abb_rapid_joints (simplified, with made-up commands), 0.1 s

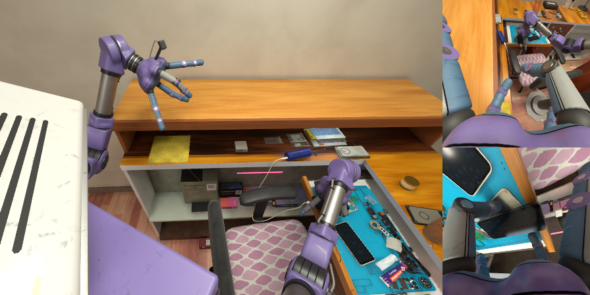R joints 36 17 69 46 -118 -14, 705 -452 22, 15 -14 -98, 69 72 0, 93, tips 0 -56 179, 140 0 163, 0 56 179, -144 0 160. L joints 46 32 105 138 -128 163, 582 199 467, 23 -82 -52, -44 -57 70, 34, tips 0 27 179, 145 0 158, 0 -26 179, -145 0 158. Camera 53 -191 852, 64 29 -71, 44 -90 2
T_ROB_R: MoveAbsJ [35.8,16.5,68.9,46.3,-117.9,-14.1], v10, fine, tool0;
T_ROB_R: g_MoveTo 93.0;
T_ROB_R: Set_thumb [0.0,-56.1,178.7];
T_ROB_R: Set_index [139.8,0.0,162.9];
T_ROB_R: Set_middle [0.1,56.5,179.2];
T_ROB_R: Set_ring [-143.8,0.0,159.6];
T_ROB_L: MoveAbsJ [46.0,31.8,104.8,138.4,-128.4,162.6], v10, fine, tool0;
T_ROB_L: g_MoveTo 33.9;
T_ROB_L: Set_thumb [0.0,27.1,179.1];
T_ROB_L: Set_index [145.2,0.0,158.3];
T_ROB_L: Set_middle [0.0,-26.3,178.7];
T_ROB_L: Set_ring [-145.2,0.0,158.4];

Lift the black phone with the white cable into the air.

T_ROB_R: MoveAbsJ [35.6,16.5,68.7,46.1,-117.3,-14.5], v20, fine, tool0;
T_ROB_R: g_MoveTo 93.5;
T_ROB_R: Set_thumb [0.0,-56.6,179.0];
T_ROB_R: Set_index [145.5,0.0,157.2];
T_ROB_R: Set_middle [0.1,56.9,179.4];
T_ROB_R: Set_ring [-146.7,0.0,156.8];
T_ROB_L: MoveAbsJ [46.0,31.7,104.7,138.3,-128.4,162.7], v10, fine, tool0;
T_ROB_L: g_MoveTo 33.4;
T_ROB_L: Set_thumb [0.0,27.2,179.4];
T_ROB_L: Set_index [146.9,0.0,156.4];
T_ROB_L: Set_middle [0.0,-26.4,179.0];
T_ROB_L: Set_ring [-146.9,0.0,156.4];
